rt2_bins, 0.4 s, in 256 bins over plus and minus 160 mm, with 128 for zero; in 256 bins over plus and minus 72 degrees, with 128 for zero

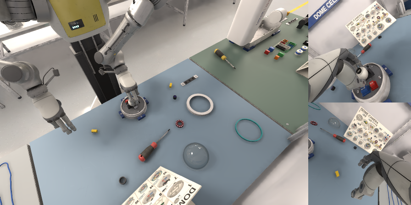R 516 -299 143, 0 0 -100, 100 0 0, 82, tips 11 2 134, 26 100 135, 7 100 135, -11 43 71. L 534 -4 67, 28 -1 -96, -96 4 -28, 36, tips 14 -24 134, 25 -77 135, 7 -76 135, -11 -47 60. Base. Camera 1004 -169 705, -50 31 -81, 58 81 -4

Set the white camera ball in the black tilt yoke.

0 128 128 128 128 128 128 54 128 128 128 128 128 128 128 128 128 128 128 128 128 128 128 128 128 128 160 128 135 129 128 124 128 128 125 129 128 128 128 128 128 128
